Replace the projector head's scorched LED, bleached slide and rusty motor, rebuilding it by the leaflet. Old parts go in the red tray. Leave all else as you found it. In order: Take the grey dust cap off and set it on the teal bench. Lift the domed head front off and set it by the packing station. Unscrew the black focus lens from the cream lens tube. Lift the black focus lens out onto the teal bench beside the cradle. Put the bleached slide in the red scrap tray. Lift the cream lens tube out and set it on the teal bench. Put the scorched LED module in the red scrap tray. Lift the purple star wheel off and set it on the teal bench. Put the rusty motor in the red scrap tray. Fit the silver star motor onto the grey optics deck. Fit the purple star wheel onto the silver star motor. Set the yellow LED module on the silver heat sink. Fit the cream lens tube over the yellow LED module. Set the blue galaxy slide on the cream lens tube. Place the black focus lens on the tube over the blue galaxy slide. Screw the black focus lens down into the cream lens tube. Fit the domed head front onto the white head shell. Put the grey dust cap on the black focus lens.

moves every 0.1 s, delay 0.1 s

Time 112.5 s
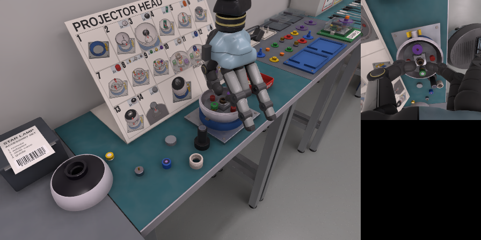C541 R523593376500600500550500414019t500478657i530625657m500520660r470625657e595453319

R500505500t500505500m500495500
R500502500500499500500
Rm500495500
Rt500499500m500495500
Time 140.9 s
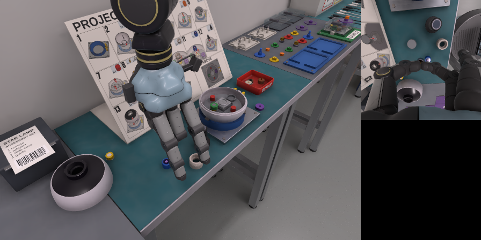C541 R491591348500600500562500422000t500489658i530598676m500508660r470599675e577447318

R541487535500490499500e536504496
R541488536500490499500e535506497
R540489536500491500500
R540490536500491500500
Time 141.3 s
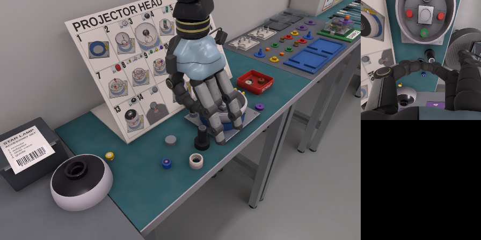C541 R508586363500600500573500431000t500489658i530598676m500508660r470599675e592450317

R539492534500491500500e533515499
R530495527500493500500e537524504
R521497518500496500500e538532508
R515498513501497499500e537538510
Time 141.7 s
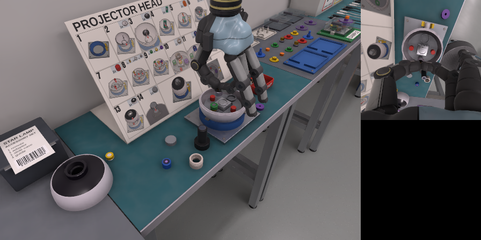C541 R522583376499600499580500440000t500489658i530598676m500508660r470599675e607459318

R513499513501497499500e538545511
R513500512500497500500e537551511
R512503510500497500500e533553511
R509504508e525546509
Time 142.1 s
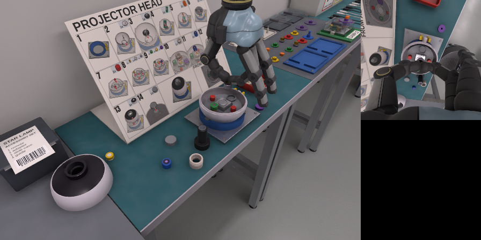C541 R527582381500600499582500443000t500489658i530598676m500508660r470599675e622479322

Re512526505
hold
R499500499
hold
